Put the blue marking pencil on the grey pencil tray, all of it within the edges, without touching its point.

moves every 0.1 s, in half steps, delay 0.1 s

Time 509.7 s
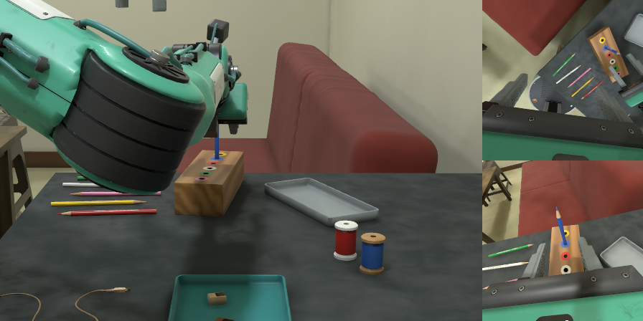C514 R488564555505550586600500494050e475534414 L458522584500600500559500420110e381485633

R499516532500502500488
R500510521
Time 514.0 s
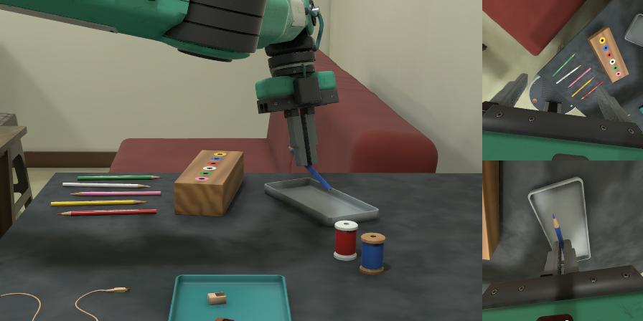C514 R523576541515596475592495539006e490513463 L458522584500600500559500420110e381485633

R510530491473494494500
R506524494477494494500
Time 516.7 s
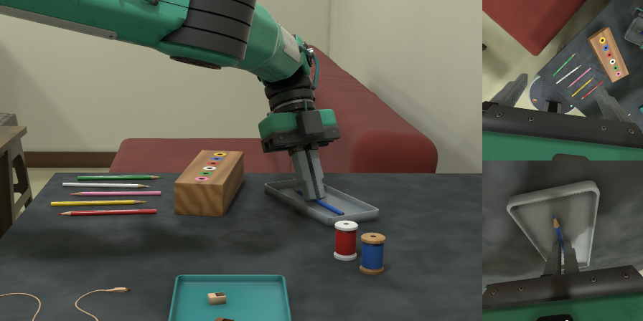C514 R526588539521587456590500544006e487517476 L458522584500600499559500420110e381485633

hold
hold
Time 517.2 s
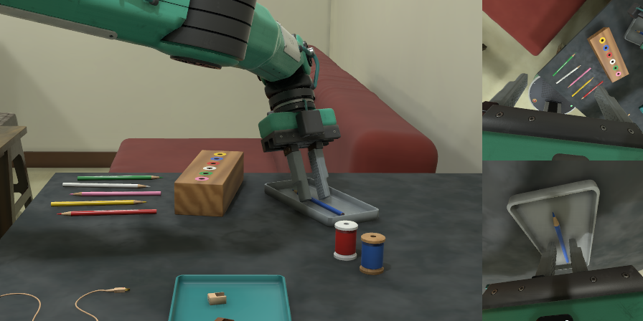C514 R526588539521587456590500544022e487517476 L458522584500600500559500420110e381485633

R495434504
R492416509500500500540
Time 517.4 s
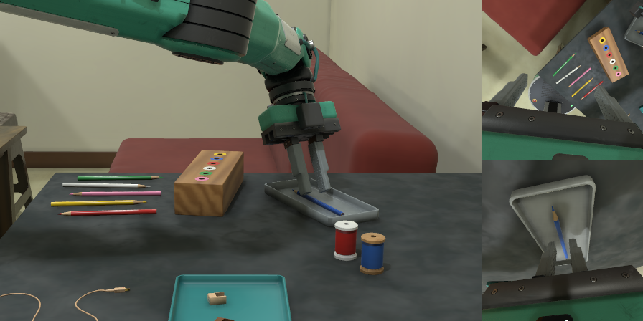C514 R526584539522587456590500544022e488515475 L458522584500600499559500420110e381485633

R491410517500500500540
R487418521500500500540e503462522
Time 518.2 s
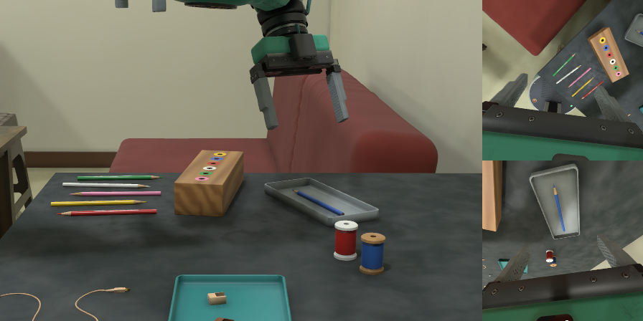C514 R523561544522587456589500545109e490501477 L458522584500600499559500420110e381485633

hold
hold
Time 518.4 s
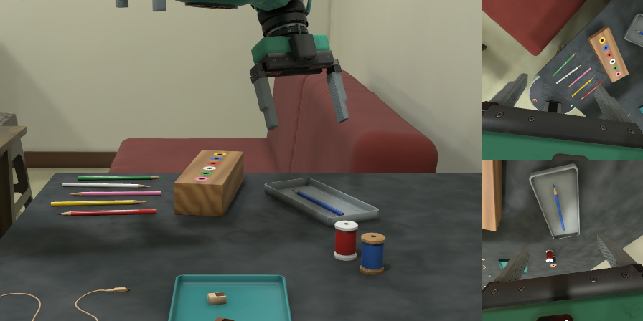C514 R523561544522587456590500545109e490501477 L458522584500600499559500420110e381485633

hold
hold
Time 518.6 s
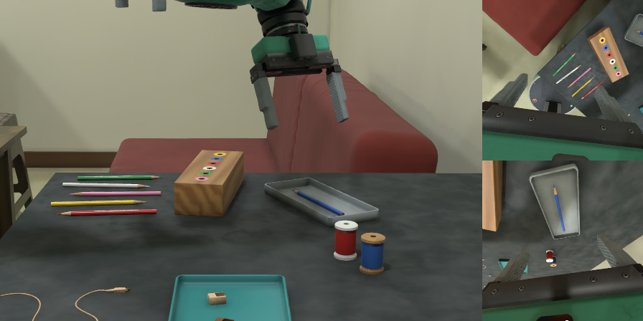C514 R523561544522587456590500545109e490501477 L458522584500600500559500420110e381485633

hold
hold
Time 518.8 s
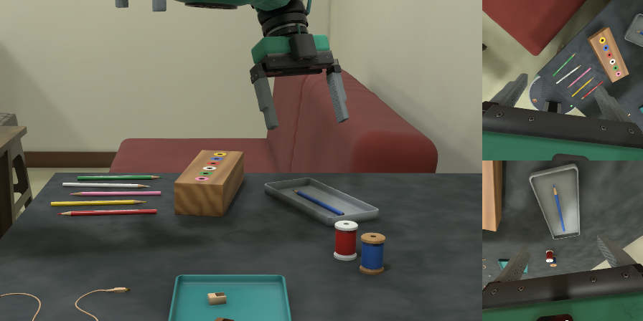C514 R523561544522587456590500545109e490501477 L458522584500600500559500420110e381485633

hold
hold
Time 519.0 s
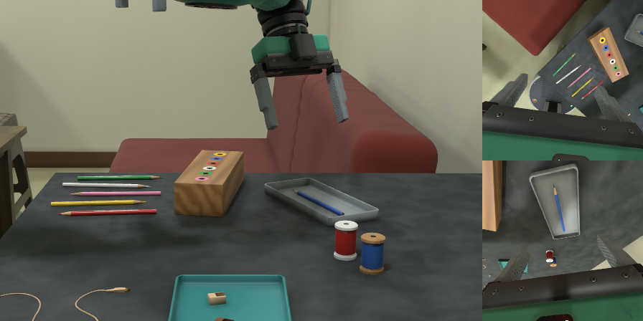C514 R523561544522587456590500545109e490501477 L458522584500600500559500420110e381485633

done
